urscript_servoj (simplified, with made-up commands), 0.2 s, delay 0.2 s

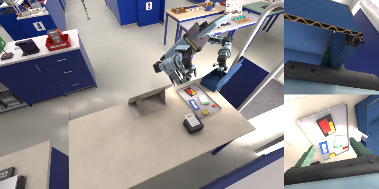R joints 138 119 -66 128 -73 101 -134, 274 -520 190, 37 5 -93, 52 82 25, 100. L joints 128 -2 -97 88 -111 76 -105, 532 -126 31, 41 -14 -90, 32 95 0, 9. Torso joints 296. Base. Camera 455 -1521 1065, -40 51 -76, 82 57 -5
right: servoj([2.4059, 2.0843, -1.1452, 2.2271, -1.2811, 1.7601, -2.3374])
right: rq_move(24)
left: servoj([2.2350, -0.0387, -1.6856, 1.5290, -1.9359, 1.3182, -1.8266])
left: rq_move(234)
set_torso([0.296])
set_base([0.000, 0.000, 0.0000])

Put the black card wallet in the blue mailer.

right: servoj([2.3714, 2.0657, -1.1802, 2.2308, -1.3076, 1.7516, -2.3528])
right: rq_move(31)
left: servoj([2.2344, -0.0368, -1.6847, 1.5308, -1.9365, 1.3162, -1.8255])
left: rq_move(240)
